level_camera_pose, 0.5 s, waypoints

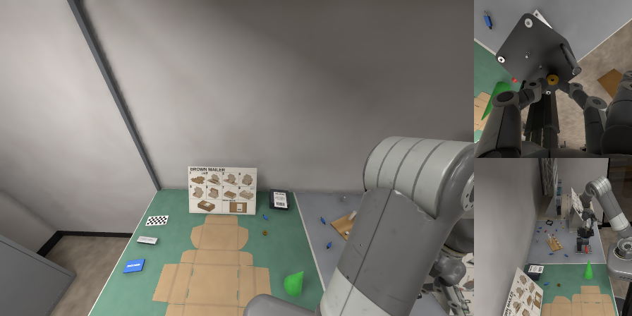R 573 652 168, -6 99 -14, 67 -6 -74, 16, tips 0 -21 176, 30 120 161, 0 18 178, -30 121 161. Base. Camera 903, 0 62 79, 100 0 0
R643663292494599486567494426016t500500500i500500500m500500500r500500500 B500500500

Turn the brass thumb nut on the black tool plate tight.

R643666292498600492520493402000t500505499i500499501m500492498r500496503
